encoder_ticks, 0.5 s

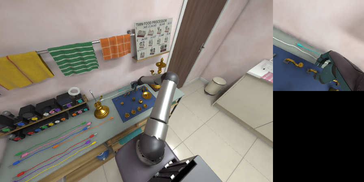R joints 53 70 39 74 -21 17 -19, 654 -240 893, 1 18 -98, 100 -8 0, 24, tips 15 28 125, 24 66 125, 6 66 126, -10 41 66, -21 39 59. Torso joints 770. Base. Camera 11 111 1655, 58 -35 -74, -52 -86 0
2652,2843,2493,2886,1809,2246,1829,24,15,28,125,24,66,125,6,66,126,-10,41,66,-21,39,59,770,0,0,2048

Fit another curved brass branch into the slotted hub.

2650,2868,2492,2880,1802,2228,1817,22,15,28,125,24,66,125,6,66,126,-10,41,66,-21,40,58,770,0,0,2048
